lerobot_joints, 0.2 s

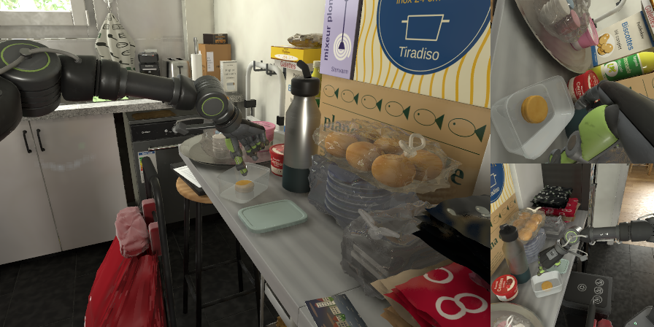R joints 117 -13 -57 70 -101 40 113, 637 -363 1010, 2 -35 -94, 100 4 0, 48, tips 16 7 112, 16 93 110, 6 50 71, -12 46 63, -26 44 58. Torso joints 777. Camera -65 -634 1320, 86 34 -38, 37 -93 0
{"j1.pos": 116.5, "j2.pos": -12.6, "j3.pos": -56.6, "j4.pos": 69.5, "j5.pos": -101.1, "j6.pos": 39.6, "j7.pos": 112.6, "grip.pos": 58, "thumb_x.pos": 15.8, "thumb_y.pos": 6.9, "thumb_z.pos": 112.3, "index_x.pos": 16.4, "index_y.pos": 93.0, "index_z.pos": 110.3, "middle_x.pos": 6.3, "middle_y.pos": 50.1, "middle_z.pos": 70.6, "ring_x.pos": -12.2, "ring_y.pos": 46.1, "ring_z.pos": 63.4, "little_x.pos": -25.9, "little_y.pos": 44.0, "little_z.pos": 57.9, "t1.pos": 776.7}

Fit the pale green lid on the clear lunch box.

{"j1.pos": 121.9, "j2.pos": -8.3, "j3.pos": -52.0, "j4.pos": 74.9, "j5.pos": -96.4, "j6.pos": 41.5, "j7.pos": 92.7, "grip.pos": 58, "thumb_x.pos": 15.9, "thumb_y.pos": 6.8, "thumb_z.pos": 112.5, "index_x.pos": 16.5, "index_y.pos": 92.3, "index_z.pos": 110.4, "middle_x.pos": 6.3, "middle_y.pos": 50.1, "middle_z.pos": 70.0, "ring_x.pos": -12.2, "ring_y.pos": 46.1, "ring_z.pos": 63.5, "little_x.pos": -25.8, "little_y.pos": 44.0, "little_z.pos": 58.0, "t1.pos": 776.7}
